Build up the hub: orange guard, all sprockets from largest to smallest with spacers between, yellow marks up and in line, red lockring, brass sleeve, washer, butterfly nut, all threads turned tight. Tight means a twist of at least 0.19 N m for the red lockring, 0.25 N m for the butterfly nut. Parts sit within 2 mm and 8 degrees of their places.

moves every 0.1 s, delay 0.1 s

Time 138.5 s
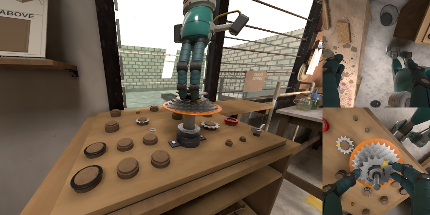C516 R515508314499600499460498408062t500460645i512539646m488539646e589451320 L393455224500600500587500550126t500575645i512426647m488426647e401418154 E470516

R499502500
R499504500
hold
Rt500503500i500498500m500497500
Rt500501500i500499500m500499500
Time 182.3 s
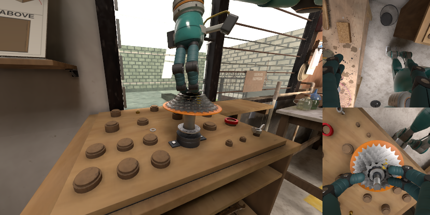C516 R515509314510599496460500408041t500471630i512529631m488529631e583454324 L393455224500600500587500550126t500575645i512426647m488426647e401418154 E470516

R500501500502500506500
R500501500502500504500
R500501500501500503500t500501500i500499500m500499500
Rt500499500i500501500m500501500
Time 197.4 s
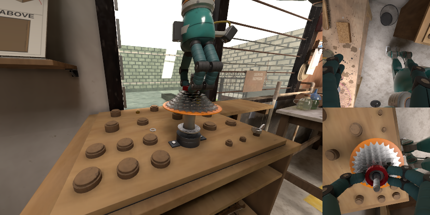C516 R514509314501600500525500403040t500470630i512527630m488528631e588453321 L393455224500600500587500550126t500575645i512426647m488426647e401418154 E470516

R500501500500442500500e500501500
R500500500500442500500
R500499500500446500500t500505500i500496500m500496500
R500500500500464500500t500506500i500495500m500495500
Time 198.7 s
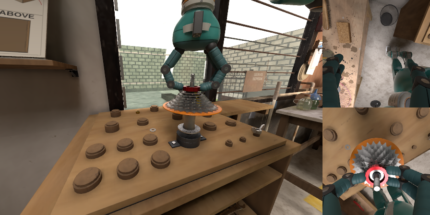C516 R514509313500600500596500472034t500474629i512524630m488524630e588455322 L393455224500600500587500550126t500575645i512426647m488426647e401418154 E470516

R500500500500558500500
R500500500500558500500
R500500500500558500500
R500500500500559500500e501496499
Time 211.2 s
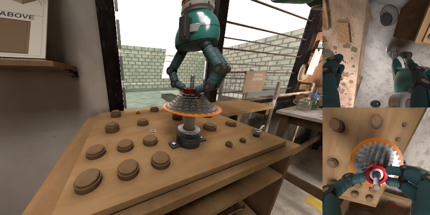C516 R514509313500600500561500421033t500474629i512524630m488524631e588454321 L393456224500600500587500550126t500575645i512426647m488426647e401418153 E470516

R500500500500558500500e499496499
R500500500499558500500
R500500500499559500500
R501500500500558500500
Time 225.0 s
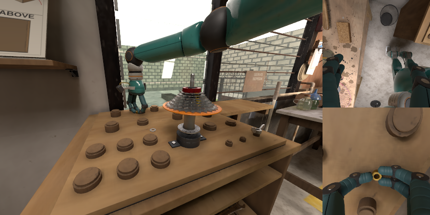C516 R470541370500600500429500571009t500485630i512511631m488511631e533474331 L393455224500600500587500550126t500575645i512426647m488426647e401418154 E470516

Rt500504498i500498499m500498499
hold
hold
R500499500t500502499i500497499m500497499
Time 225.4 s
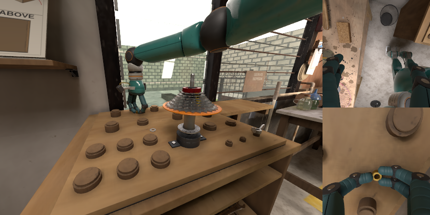C516 R470541370500600500429500571009t500486629i512512631m488511631e533474331 L393455224500600500587500550126t500575645i512426647m488426647e401418154 E470516

R500497500
R500494500
R500491500
R500490500
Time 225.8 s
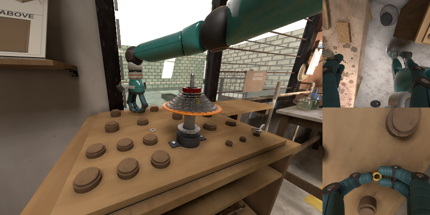C516 R471540370500600500429500571008t500486629i512511631m488511631e533473331 L393455224500600500587500550126t500575645i512426647m488426647e401418154 E470516

R500489500
R500491500
R500494500
hold
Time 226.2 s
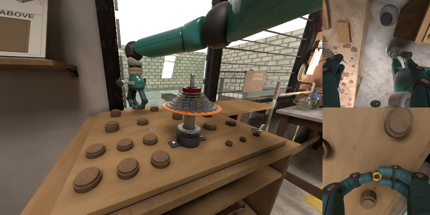C516 R471536370500600500429500571008t500486629i512511631m488511631e534471331 L393455224500600500587500550126t500575645i512426647m488426647e401418154 E470516

R499499500
hold
R500500500
R501499499
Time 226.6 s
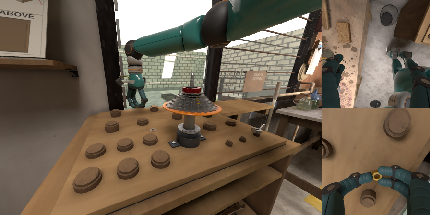C516 R470535370500600500429500571008t500486629i512511631m488511631e534471331 L393455224500600500587500550126t500575645i512426647m488426647e401418154 E470516

R505495494e510493502
R510488487
R518478478501500501500
R523471470
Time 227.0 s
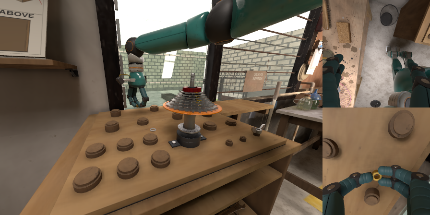C516 R473532367500600500429500571008t500486629i512511631m488511631e538468332 L393455224500600500587500550126t500575645i512426647m488426647e401418154 E470516

R528467465500500501500
R530464462500500501500
R531463460e543475493
R531462460500500501500
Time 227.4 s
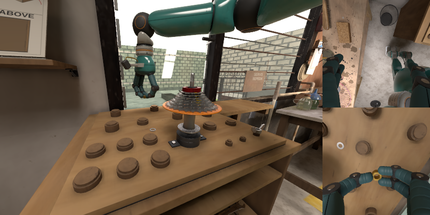C516 R484519353498600502429497571008t500486629i512511631m488511631e557461332 L393455224500600500587500550126t500575645i512426647m488426647e401418154 E470516

R531462460
R531464460500500501500
R532468458
R533475457500500501500
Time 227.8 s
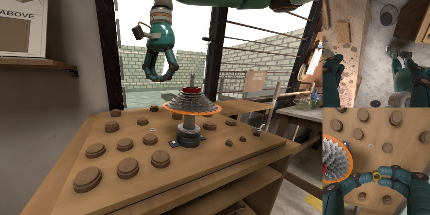C516 R497503336496600504429494570008t500486629i512511631m488511631e573451327 L393455224500600500587500550126t500575645i512426647m488426647e401418154 E470516

R532487459
R528498464
R521503473499500500500t500502500i500497498m500497498e522493486
R515503481
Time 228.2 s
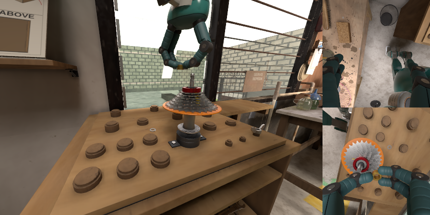C516 R510497319495600505429492570008t500486629i512511631m488511631e587447320 L393455224500600500587500550126t500575645i512426647m488426647e400418154 E470516

R508501490
hold
hold
hold
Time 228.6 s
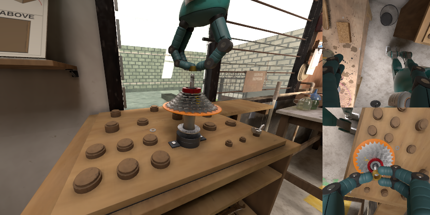C516 R515498313495600505429493570009t500485630i512511631m488510631e592446317 L393456224500600500587500550126t500575645i512426647m488426647e401418154 E470516

R500501500
R500504500
R500506500
R499506500499500499500
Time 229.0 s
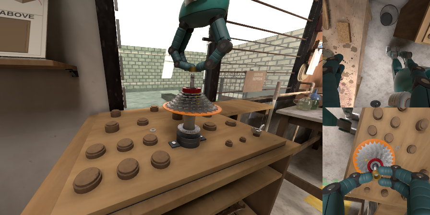C516 R515499313495600505429493570009t500485630i512511631m488510631e592446317 L393456224500600500587500550126t500575645i512426647m488426647e401418154 E470516

R499505500
hold
R500501500
hold
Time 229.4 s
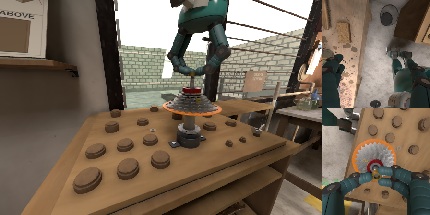C516 R514501313496600504429494570009t500485630i512511631m488510631e591446318 L393456224500600500587500550126t500575645i512426647m488426647e401418154 E470516

hold
R500506500
R500511500
R501514500
R501512500
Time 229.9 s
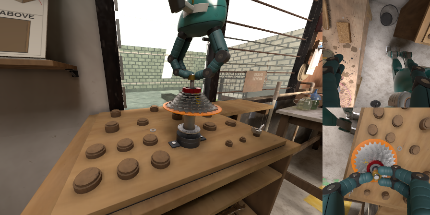C516 R514503313496600504429494570009t500485630i512511631m488510631e591447318 L393456224500600500587500550126t500575645i512426647m488426647e401418154 E470516

R500507500
Rt500502500i500498499m500498499
Rt500501500i500499500m500499500
R500500500t500499500i500501500m500501500
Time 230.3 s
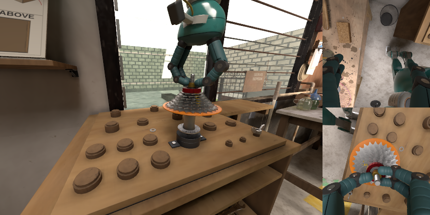C516 R515506313496600504429494570009t500485630i512511631m488510631e591448318 L393456224500600500587500550126t500575645i512426647m488426647e401418154 E470516

Rt500498500i500502500m500502500
Rt500496500i500504500m500504500
Rt500495500i500505500m500505500
Rt500497500i500505500m500505500
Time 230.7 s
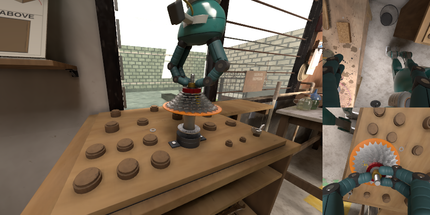C516 R515506313496600504429494570013t500483630i512513631m488513631e591448318 L393456224500600500587500550126t500575645i512426647m488426647e401418154 E470516

Rt500500499
hold
Rt500501500
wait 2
R500490500500502500500
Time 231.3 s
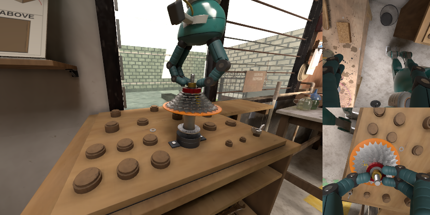C516 R515506313496600504429494570020t500481630i512518631m488517631e591448318 L393456224500600500587500550126t500575645i512426647m488426647e401418154 E470516

R499481501500505500500t500496500i500504500m500504500
R496479503499512500500
R491483506498519500500
R481491512498527500500
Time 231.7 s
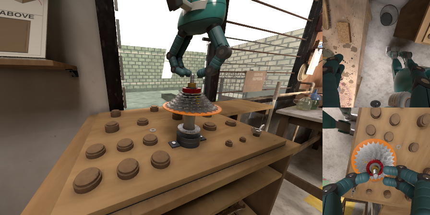C516 R514500314496600504436495577025t500478630i512521631m488520631e590447318 L393455224500600500587500550126t500575645i512426647m488426647e401418154 E470516

R472501518498534500500
R469517520498540499500e468506517
R472533518498545500500e470509514
R476545515499547500500
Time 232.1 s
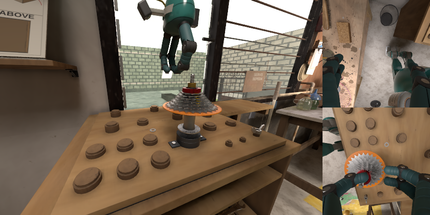C516 R505499320497600502471497596027t500477630i512522631m488521631e579448324 L393456224500600500587500550126t500575645i512426647m488426647e401418154 E470516

R480552513499548500500
R483553511499546500500
R485549510499542500500
R488537507500532500500
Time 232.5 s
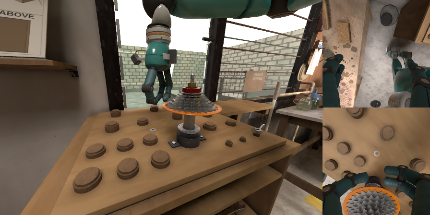C516 R494521327500600500547500588027t500477630i512522631m488521631e568456329 L393455224500600500587500550126t500575645i512426647m488426647e401418154 E470516

R492525505500521500500e489509503
R496513502500511500500
hold
hold
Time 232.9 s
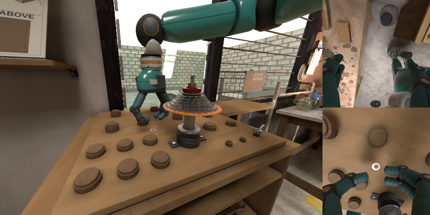C516 R491533329501600500574500567027t500477630i512522631m488521631e563461331 L393455224500600500587500550126t500575645i512426647m488426647e401418153 E470516

hold
R500508501
R500517501
R500520500
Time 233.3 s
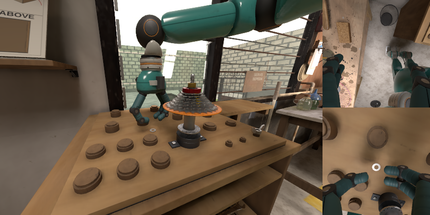C516 R490534329500600500575500567027t500477630i512522631m488521631e563462331 L393456224500600500587500550126t500575645i512426647m488426647e401418154 E470516

R500515500
R501508500
R501503500
hold
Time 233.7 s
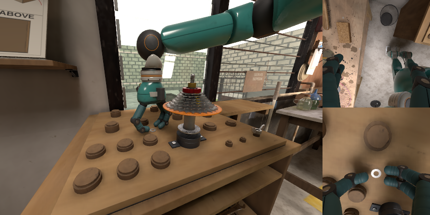C516 R491541329500600500575500567027t500477630i512522631m488521631e563465331 L393456224500600500587500550126t500575645i512426647m488426647e401418154 E470516

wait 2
R499500500
R499501500
R500502500
hold
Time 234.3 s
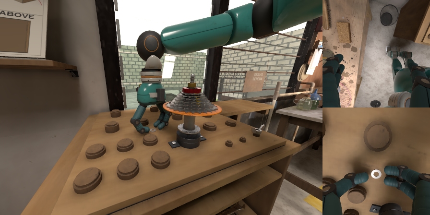C516 R490541329500600500575500567027t500477630i512522631m488521631e563466331 L393456224500600500587500550126t500575645i512426647m488426647e401418154 E470516

hold
Rt500506500i500495500m500495500
Rt500507500
Ri500495500m500495500
Ri500495500m500495500
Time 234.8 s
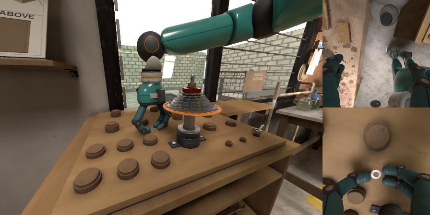C516 R491542329500600500574500567018t500483630i512518631m488517631e563466331 L393456224500600500587500550126t500575645i512426647m488426647e401418154 E470516

R500501500t500502500i500495500m500495500
R500502500t500502500i500495500m500495500
Rt500503500i500495500m500495500
Rt500504500i500495500m500495500
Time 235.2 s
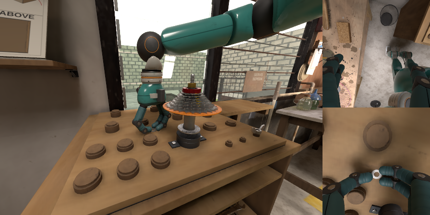C516 R491542329500600500574500567010t500485630i512513631m488512631e563466332 L393456224500600500587500550126t500575645i512426647m488426647e401418154 E470516

Rt500500499i500499499m500499499
Rt500502498i500498498m500498498
hold
R500501499t500504498i500497499m500497499
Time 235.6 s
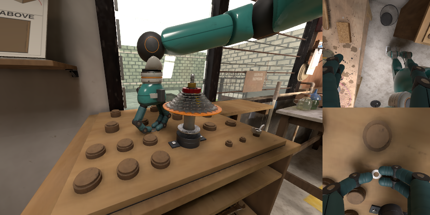C516 R491542329500600500574500567010t500485629i512512631m488511631e563466331 L393456224500600500587500550126t500575645i512426647m488426647e401418154 E470516

hold
hold
R500501500
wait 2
R500499500
R500498500
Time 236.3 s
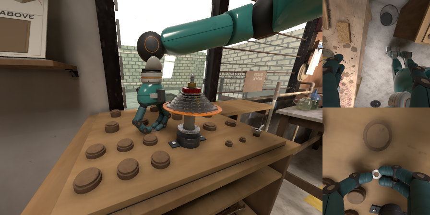C516 R491542329500600500575500567010t500485630i512512631m488511631e563466332 L393456224500600500587500550126t500575645i512426647m488426647e401418154 E470516

R500495500
R500491500
R500489500
R500489500
